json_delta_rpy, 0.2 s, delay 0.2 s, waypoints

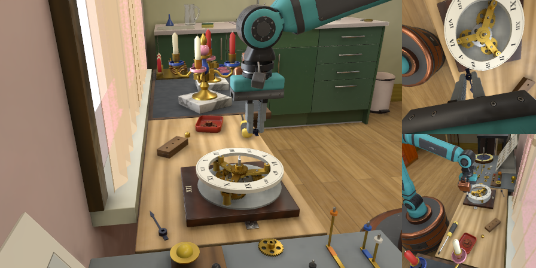R 616 171 124, 0 -1 -100, 94 35 -1, 14. Camera 548 897 417, 24 -89 -39, -97 -25 -3

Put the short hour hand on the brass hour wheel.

{"arm": {"position": {"x": 14.8, "y": 57.2, "z": 1.8}, "rotation": {"roll": 0.5, "pitch": 0.0, "yaw": 0.5}, "grip": 0.00}}
